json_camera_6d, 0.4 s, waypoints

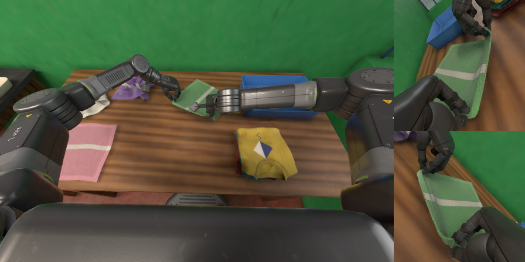R 62 -79 632, 0 49 87, -18 -85 49, 0, tips 15 36 125, 24 49 125, 5 53 125, -10 43 56, -22 42 51. L -116 -165 703, 5 49 87, -98 21 -6, 0, tips 14 -37 125, 25 -49 125, 7 -51 126, -10 -41 57, -22 -41 51. Base. Camera 564, 0 -50 -87
{"right": {"position": [0.062, -0.079, 0.632], "rotation": [-0.983, 0.157, -0.091, -0.181, -0.855, 0.486], "gripper": 0.000, "thumb": [0.015, 0.036, 0.125], "index": [0.024, 0.049, 0.125], "middle": [0.005, 0.053, 0.125], "ring": [-0.010, 0.043, 0.056], "little": [-0.022, 0.042, 0.051]}, "left": {"position": [-0.116, -0.165, 0.703], "rotation": [0.210, 0.848, -0.487, -0.976, 0.208, -0.059], "gripper": 0.000, "thumb": [0.014, -0.037, 0.125], "index": [0.025, -0.049, 0.125], "middle": [0.007, -0.051, 0.126], "ring": [-0.010, -0.041, 0.057], "little": [-0.022, -0.041, 0.051]}, "base": [0.000, 0.000, 0.000]}

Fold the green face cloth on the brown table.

{"right": {"position": [0.060, -0.061, 0.624], "rotation": [-0.945, 0.284, -0.165, -0.328, -0.820, 0.468], "gripper": 0.000, "thumb": [0.020, 0.073, 0.106], "index": [0.017, 0.031, 0.117], "middle": [0.005, 0.036, 0.115], "ring": [-0.010, 0.043, 0.056], "little": [-0.021, 0.041, 0.052]}, "left": {"position": [-0.140, -0.131, 0.666], "rotation": [0.393, 0.796, -0.460, -0.919, 0.355, -0.171], "gripper": 0.000, "thumb": [0.020, -0.074, 0.106], "index": [0.018, -0.031, 0.116], "middle": [0.004, -0.032, 0.115], "ring": [-0.010, -0.043, 0.056], "little": [-0.022, -0.042, 0.051]}, "base": [0.000, 0.000, 0.000]}
